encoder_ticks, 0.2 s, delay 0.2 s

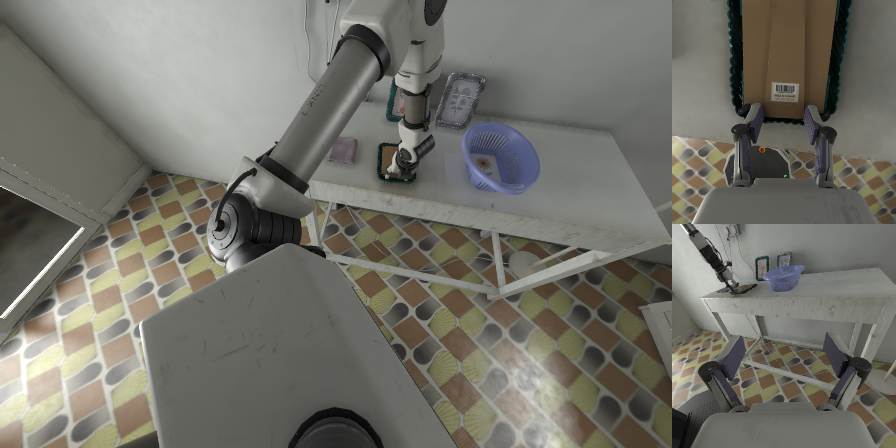R joints 99 36 62 72 -92 42, 636 -370 108, 35 94 -7, 93 -35 -12, 96. L joints 125 17 108 -100 -23 132, 561 400 32, 24 30 -92, 78 -63 0, 53. Torso joints 732. Camera 92 56 628, 26 43 -87, 85 -53 0
3175,2458,2749,2869,1006,2529,96,3469,2239,3281,911,1792,3555,53,732

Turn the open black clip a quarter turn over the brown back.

3174,2458,2748,2870,1007,2529,96,3503,2249,3454,593,1738,3828,52,732
